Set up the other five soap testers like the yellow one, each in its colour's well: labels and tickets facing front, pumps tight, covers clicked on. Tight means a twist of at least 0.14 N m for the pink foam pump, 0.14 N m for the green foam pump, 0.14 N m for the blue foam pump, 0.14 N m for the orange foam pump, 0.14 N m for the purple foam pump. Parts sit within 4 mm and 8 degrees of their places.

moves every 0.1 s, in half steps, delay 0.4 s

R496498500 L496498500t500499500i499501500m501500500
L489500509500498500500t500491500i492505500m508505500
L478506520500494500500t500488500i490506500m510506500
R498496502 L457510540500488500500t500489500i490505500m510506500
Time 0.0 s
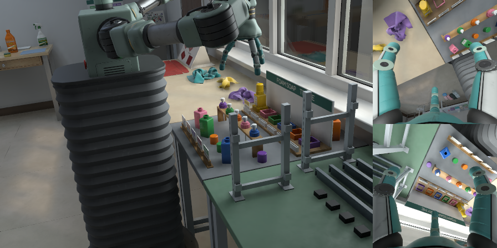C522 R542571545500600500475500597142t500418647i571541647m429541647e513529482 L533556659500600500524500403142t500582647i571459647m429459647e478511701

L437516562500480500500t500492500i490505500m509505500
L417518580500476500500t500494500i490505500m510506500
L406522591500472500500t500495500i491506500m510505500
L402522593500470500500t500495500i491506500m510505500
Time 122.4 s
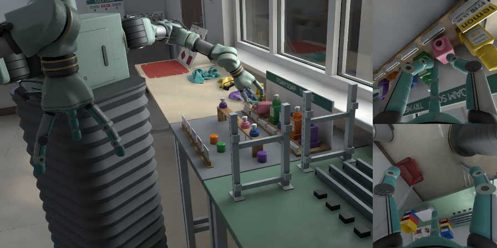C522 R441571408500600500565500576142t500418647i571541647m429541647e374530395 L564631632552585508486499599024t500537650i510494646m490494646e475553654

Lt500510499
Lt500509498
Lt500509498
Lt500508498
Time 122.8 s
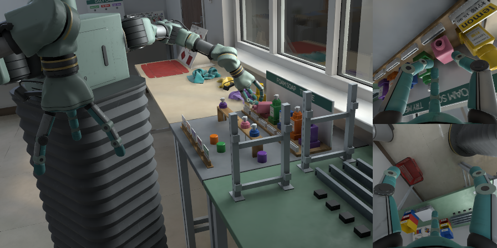C522 R441571408500600500565500576142t500418647i571541647m429541647e374530395 L564631632552585508486499599033t500550649i510494646m490494646e475553654

Lt500505499
L498498502t500501499
L502504504496500500500
L508514505
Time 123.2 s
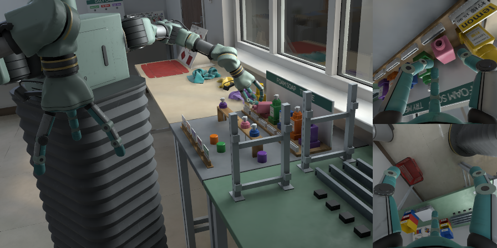C522 R441571408500600500565500576142t500418647i571541647m429541647e374530395 L564631632552585508486499599039t500560648i510494646m490494646e475553654

L514522505
L518528502
L520532502
L518530502
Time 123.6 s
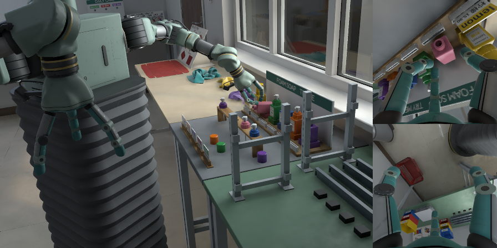C522 R441571408500600500565500576142t500418647i571541647m429541647e374530395 L564632632552585508485500599042t500563646i510494646m490494646e475553654

L516526503
L510518501
L506512501
L502504500
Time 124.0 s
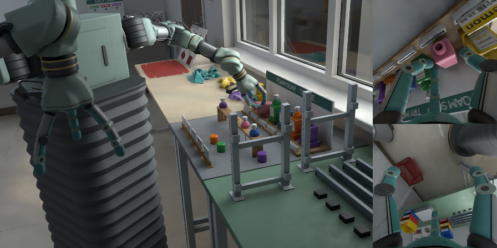C522 R441571408500600500565500576142t500418647i571541647m429541647e374530395 L568637633552585507486501599042t500563646i510494646m490494646e478555653

hold
hold
hold
Lt500480500i497502500m503502500
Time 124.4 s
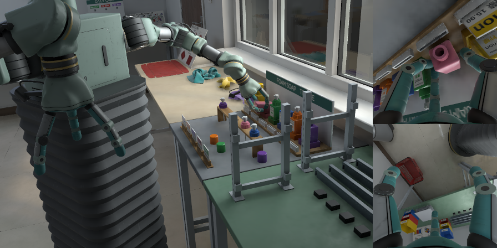C522 R441571408500600500565500576142t500418647i571541647m429541647e374530395 L570641633552585507486501599042t500563646i510494646m490494646e482557651

L498498500
Lm503502500
Lt500484499i498503500m503502500
Lt500480498i498506500m505504499
Lt500479497i498510499m506506498
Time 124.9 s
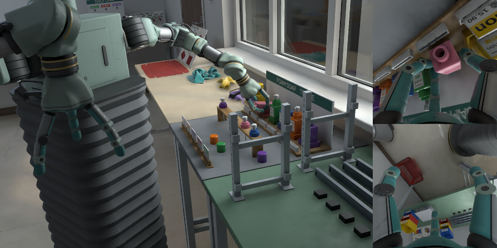C522 R441571408500600500565500576142t500418647i571541647m429541647e374530395 L570642633552585507486501599038t500559647i509494646m490494646e482557651

Lt500478496i497514497m506509497
Lt500477495i495515494m507512494
Lm506514493
hold
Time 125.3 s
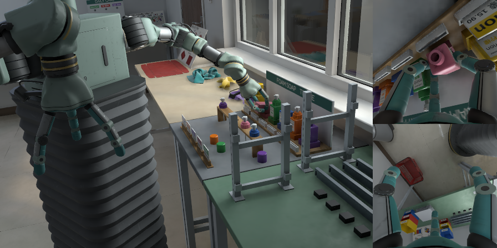C522 R441571408500600500565500576142t500418647i571541647m429541647e374530395 L570642634552585507485501599030t500548647i507492648m492493648e482557651

hold
hold
L494488497
L490476497
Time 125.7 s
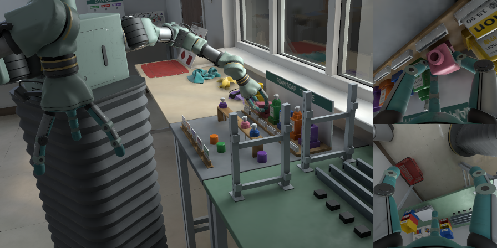C522 R441571408500600500565500576142t500418647i571541647m429541647e374530395 L570642634552585507485501599029t500547647i507493648m492493648e482557651

L478456496
L467442495
L464442497i500505498m501503498
L470446497498498500500i501507497m502505497
L483444489488492503500t500479496i502510497m503508496
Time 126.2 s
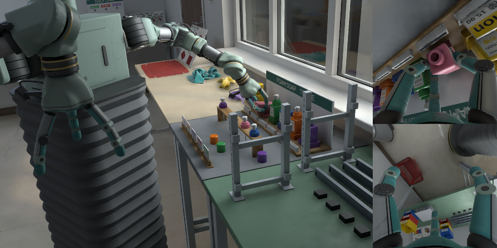C522 R441571408500600500565500576142t500418647i571541647m429541647e374530395 L570641633551585507485501599029t500547647i507493648m492494648e481556651

L492434481474484506500t500485497i498513495m504514494
L501418462453470514500i494515494m506515494
L503410447434458524500t500487498i494516494m506516494e508500497
L504412433421448533500
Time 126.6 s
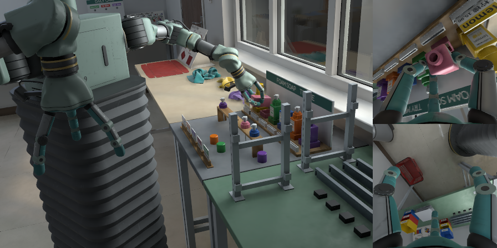C522 R441571408500600500565500576142t500418647i571541647m429541647e374530395 L565632632552585507485501599031t500544647i508489648m492490648e475553654

L506426427415442542500
L505452423418440549500
L505478423421442555500e556524475
L505506423423444563500
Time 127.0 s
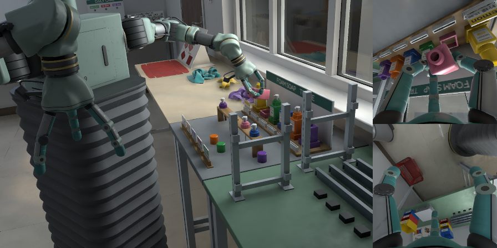C522 R441571408500600500565500576142t500418647i571541647m429541647e374530395 L565618625543590490465527590029t500548647i509493647m494494647e474552655

L503528425426446567500
L503544425434450568500
L504552427443456565500e565526460
L503544444460470550500
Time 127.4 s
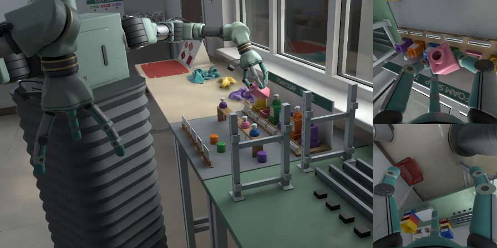C522 R441571408500600500565500576142t500418647i571541647m429541647e374530395 L565610613529588462432547556029t500549647i508494647m494495646e480553653

L501530462476482528500
L496514478489492513500e521494488
L493506485495498507500e531456489
L495510484497498506500e549426482
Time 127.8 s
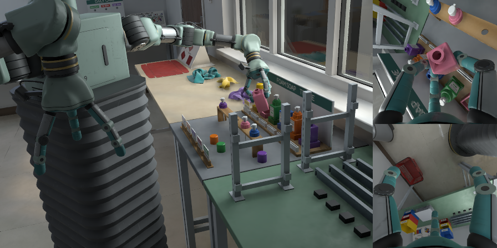C522 R441571408500600500565500576142t500418647i571541647m429541647e374530395 L566618597511571431403524510028t500549647i508495647m494495646e493559645

L498518478497496506500e558426473
L500522476495496508500
L502520474495496507500
L501528466
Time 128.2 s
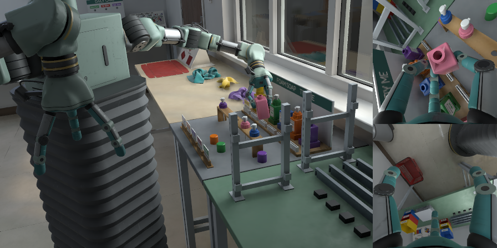C522 R441571408500600500565500576142t500418647i571541647m429541647e374530395 L567621593508567426401515503028t500549647i508495647m494495646e496558644

L500542452498498502500
L498550450
L498548458
L498532476
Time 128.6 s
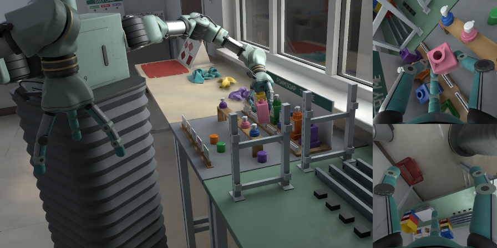C522 R441571408500600500565500576142t500418647i571541647m429541647e374530395 L567625589506565424401511501028t500549647i508495647m494495646e504548639

L497516490
L496504498e501508494
hold
hold
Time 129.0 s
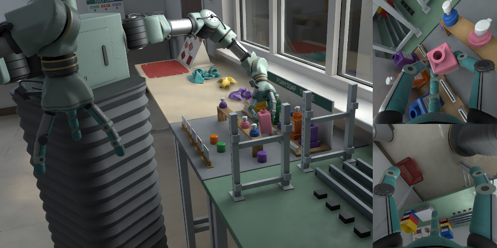C522 R441571408500600500565500576142t500418647i571541647m429541647e374530395 L567634582506564424400510500028t500549647i508495647m494495646e514546631

L498496500
hold
hold
hold
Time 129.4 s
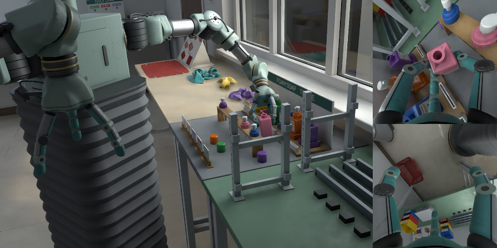C522 R441571408500600500565500576142t500418647i571541647m429541647e374530395 L567636580506564424400510500028t500549647i508495647m494495646e515547629

L502504500503500510500
L506516497504498518500e527518464
L506528497504498518500e532528457
L502532498e521532468
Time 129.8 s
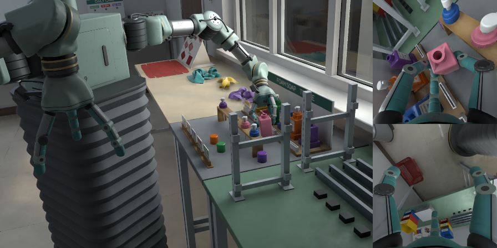C522 R441571408500600500565500576142t500418647i571541647m429541647e374530395 L568637580506564424401510500028t500549647i508495647m494495646e515547629

L498526500
L496514500
L496504500
hold
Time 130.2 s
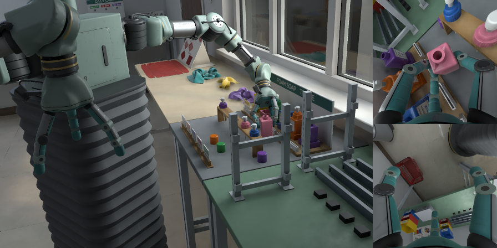C522 R441571408500600500565500576142t500418647i571541647m429541647e374530395 L568639580502566425400502500028t500549647i508495647m494495646e519549625

hold
hold
Lt500507500i502499500m496498500
Lt500520498i504498500m494497500
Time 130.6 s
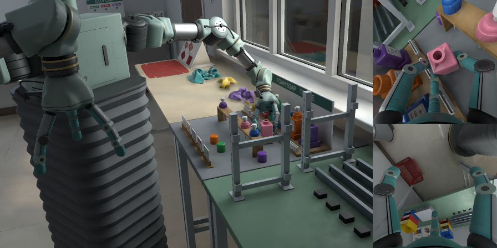C522 R441571408500600500565500576142t500418647i571541647m429541647e374530395 L568643580501566425400501499028t500549647i508495647m494495646e520552623

Lt500520498i505497500
Lt500518497i503498500m496497500
Lt500504499i500500501m499500500
L498498500t500496501i499501500m501501500
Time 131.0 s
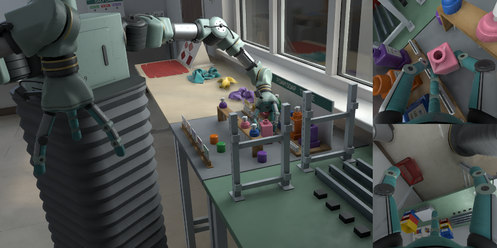C522 R441571408500600500565500576142t500418647i571541647m429541647e374530395 L569643580501566425400501499032t500553647i508495646m493495646e520552623

Lt500492502
Lt500494501
Li499501500m501501500
hold
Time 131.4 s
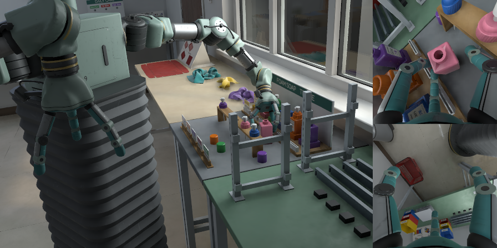C522 R441571408500600500565500576142t500418647i571541647m429541647e374530395 L568643580501566425400501499050t500571645i512493647m488492646e520552623

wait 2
L499490506
L499482514
L501468530e486496521
L500456544e481492530
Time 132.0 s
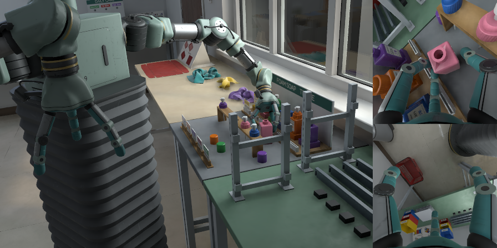C522 R441571408500600500565500576142t500418647i571541647m429541647e374530395 L569644580501566425400501499042t500564646i510494647m490494646e520552622

L499448554e475486534
L497450553
L497464534
hold
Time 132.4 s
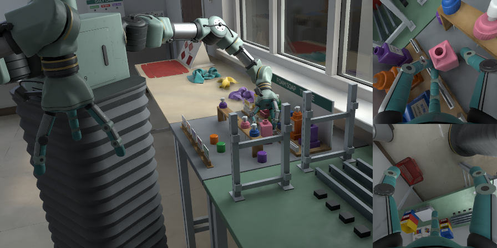C522 R441571408500600500565500576142t500418647i571541647m429541647e374530395 L569641583501566425400501499042t500564646i510494647m490494646e519552624

hold
L498496500
hold
L496496500500502498500t500490500i511494500m489494500
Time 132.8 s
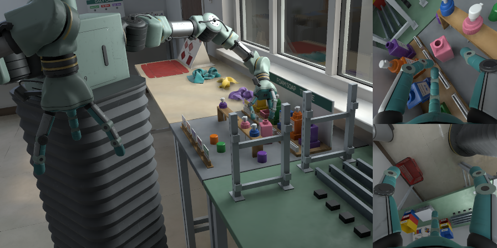C522 R441571408500600500565500576142t500418647i571541647m429541647e374530395 L569634591501566425400501499042t500564646i510494647m490494646e515549630

L496492496505510492500t500482500
L493488493514520481500t500483500
L490482483527538465500t500488500
L486478477536554453500t500488500
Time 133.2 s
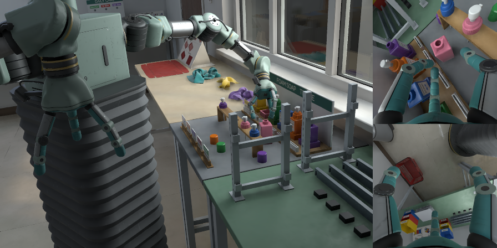C522 R441571408500600500565500576142t500418647i571541647m429541647e374530395 L569634591501566425400501499042t500564646i510494647m490494646e514549630

L485474471543570444500t500488500
L485472471547578444500t500488500
L487472469550586447500t500488500
L489472471550590453500t500498499i497502499m503502499
